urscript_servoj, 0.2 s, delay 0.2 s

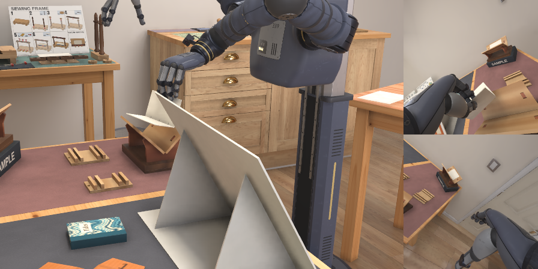R joints -12 125 30 118 100 -59 48, 481 -291 334, 0 0 -100, 100 0 0, 96, tips 15 -12 123, 21 106 124, 4 106 125, -13 107 122, -28 104 102. L joints 111 30 -117 129 40 -91 119, 518 113 186, 37 8 -93, -90 -21 -37, 0, tips 15 -39 124, 21 -53 125, 4 -50 125, -12 -48 122, -28 -49 109. Torso joints 650. Base. Camera 1067 1366 510, -44 -84 -30, -89 46 2
servoj([-0.2071, 2.1737, 0.5194, 2.0618, 1.7433, -1.0287, 0.8361]) # right
rq_move(0) # right
set_thumb([0.015, -0.012, 0.123]) # right
set_index([0.021, 0.106, 0.124]) # right
set_middle([0.004, 0.106, 0.125]) # right
set_ring([-0.013, 0.107, 0.122]) # right
set_little([-0.028, 0.104, 0.102]) # right
servoj([1.9431, 0.5305, -2.0395, 2.2584, 0.6907, -1.5862, 2.0735]) # left
rq_move(255) # left
set_thumb([0.015, -0.039, 0.124]) # left
set_index([0.021, -0.053, 0.125]) # left
set_middle([0.004, -0.050, 0.125]) # left
set_ring([-0.012, -0.048, 0.122]) # left
set_little([-0.028, -0.049, 0.109]) # left
set_torso([0.650])
set_base([0.000, 0.000, 0.0000])

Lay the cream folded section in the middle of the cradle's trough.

servoj([1.9234, 0.5431, -2.1110, 2.3518, 0.4587, -1.4622, 1.9698]) # left
set_thumb([0.016, -0.049, 0.121]) # left
set_index([0.020, -0.046, 0.122]) # left
set_middle([0.005, -0.046, 0.123]) # left
set_ring([-0.012, -0.046, 0.121]) # left
set_base([0.000, 0.000, 0.0001])
